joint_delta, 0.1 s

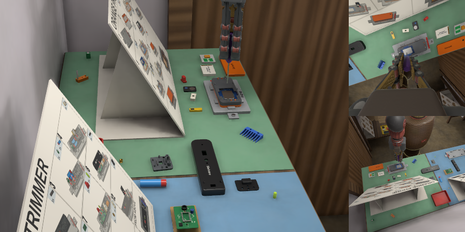R joints 48 10 32 102 -1 36 -16, 366 -369 943, -1 0 -100, -51 -86 1, 15. Torso joints 243. Base. Camera 839 571 1418, -29 -80 -53, -94 33 2

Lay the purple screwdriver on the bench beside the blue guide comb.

R468484507519509490730497 B500500500
